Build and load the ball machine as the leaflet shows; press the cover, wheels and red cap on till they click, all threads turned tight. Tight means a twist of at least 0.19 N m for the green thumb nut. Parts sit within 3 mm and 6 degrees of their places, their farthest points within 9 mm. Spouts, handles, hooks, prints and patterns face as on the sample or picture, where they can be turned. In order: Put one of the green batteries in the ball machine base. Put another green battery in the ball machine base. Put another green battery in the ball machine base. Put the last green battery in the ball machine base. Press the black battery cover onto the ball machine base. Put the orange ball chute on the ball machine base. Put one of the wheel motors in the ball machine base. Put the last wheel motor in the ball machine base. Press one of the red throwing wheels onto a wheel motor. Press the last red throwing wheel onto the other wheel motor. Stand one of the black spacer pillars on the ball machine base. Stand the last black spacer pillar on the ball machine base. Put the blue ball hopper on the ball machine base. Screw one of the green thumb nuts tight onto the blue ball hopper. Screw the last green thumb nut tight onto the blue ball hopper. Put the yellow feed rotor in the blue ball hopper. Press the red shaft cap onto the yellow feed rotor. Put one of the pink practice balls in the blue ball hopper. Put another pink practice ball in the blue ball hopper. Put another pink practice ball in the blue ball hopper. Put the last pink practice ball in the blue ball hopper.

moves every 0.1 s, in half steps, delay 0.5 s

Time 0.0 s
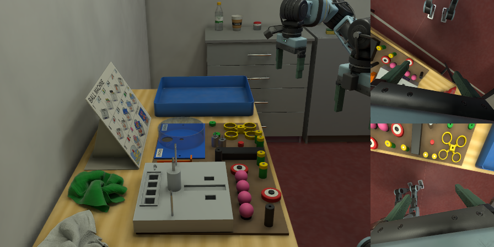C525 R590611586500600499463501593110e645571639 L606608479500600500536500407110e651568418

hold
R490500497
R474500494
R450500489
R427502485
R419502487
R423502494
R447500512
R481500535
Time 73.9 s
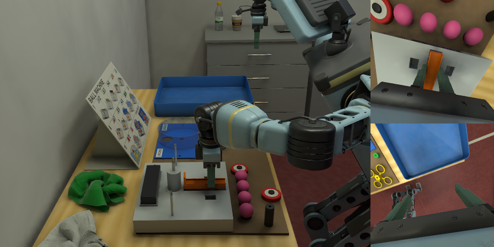C525 R577612691499600499515501599110e654571695 L517666498500600500498500400028e567603440

L500508500
L500508500
L500506500
hold
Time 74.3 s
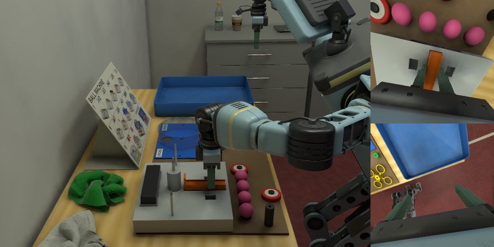C525 R577612691499600499515501599110e654571695 L517667498499600500497500400028e567603440

hold
L500502500498500499510
L500502500498500499507
L500500500500500500500
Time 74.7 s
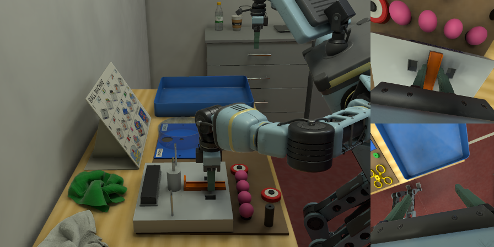C525 R577612691499600499515501599110e654571695 L517669498499600500497500400028e567604440

hold
L500498500
L499488502
L500474504e501482503
L503464517500504500500
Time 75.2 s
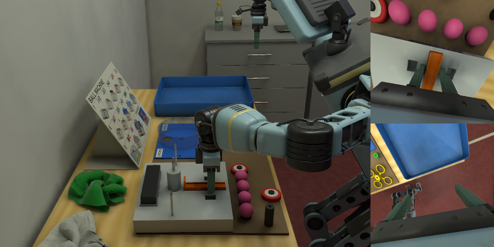C525 R577612691499600499515501599110e654571695 L517669498500600499497499400035e567604440

L508460535500510500505
L510468561500516500500
L512480579501520498500
L515490592501522498500
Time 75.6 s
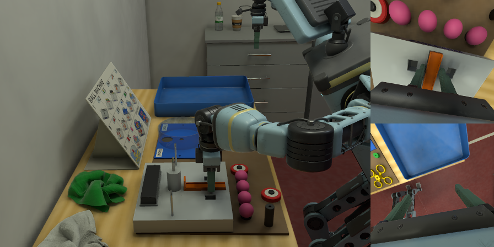C525 R577612691499600499515501599110e654571695 L517667498500600500497500400035e567602440

L516494599500524500500e457484561
L517496602500526500500e458480568
L517496602500526500500
L518498600500526500500
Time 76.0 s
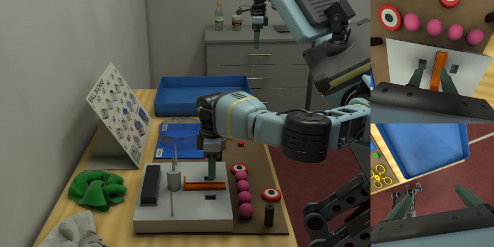C525 R577612691499600499515501599110e654571695 L519660508499600500489500401040e562599446

L515498601502526501500
L515500601502526501500e469496583
L516500599500524500500e474494585
L518500600500524500500e478496591
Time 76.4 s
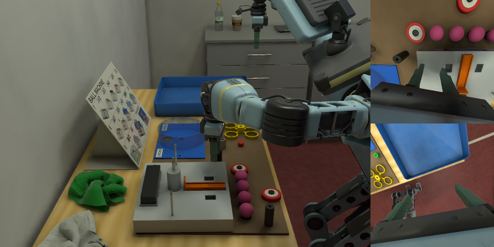C525 R577612691499600499515501599110e654571695 L523659529500600500471500404040e553596461

L517504597500524500500e482506587
L514506589502524501500e487508581
L513516573501520498500e493512565
L507518550502512501500e496510545
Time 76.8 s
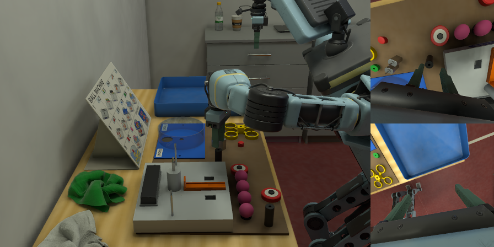C525 R577611691499600499515501599110e654571695 L527658551500600500452500412040e547595479

L504520529502506501500
L501514512
L501510503500502500500
hold
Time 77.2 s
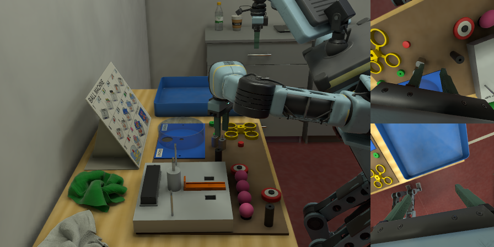C525 R577612692499600499515501599110e654571695 L531660571500600500438500422040e544596497

hold
hold
hold
hold
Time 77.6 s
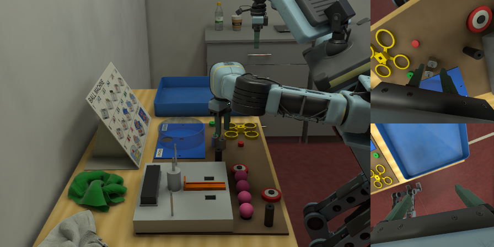C525 R577612691499600499515501599110e654571695 L532663577500600500434500425040e544598501

L500514500500502500500
L500528500
L500540500498502499500
L500544500500502500500
L500534500
L500520500
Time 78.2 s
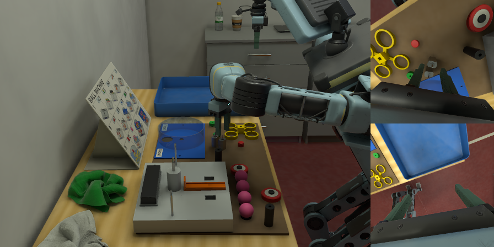C525 R577612691499600499515501599110e654571695 L532664577500600500433500425040e544599500

hold
hold
L500500500500500500483
hold
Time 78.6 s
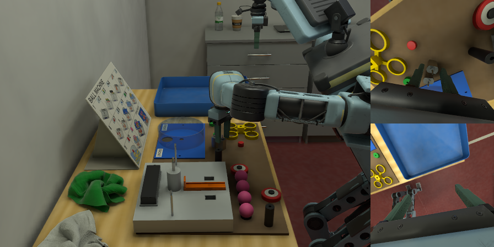C525 R577612691499600499515501599110e654571695 L532673577500600500432500426040e543604501

hold
hold
hold
L500500500500500500494
